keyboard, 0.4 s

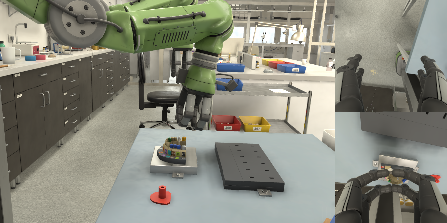R 51 216 730, -21 98 -3, 15 0 -99, 4, tips 18 -11 131, 18 9 131, -18 6 130, -18 -6 130. L 48 141 1097, 0 100 0, 9 0 -100, 126, tips 18 74 147, 18 -74 147, -18 -74 147, -18 74 147. Base. Camera 298, 1 24 97, 100 -2 0

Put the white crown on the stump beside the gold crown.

R> a27 f13 w4 q5 x4
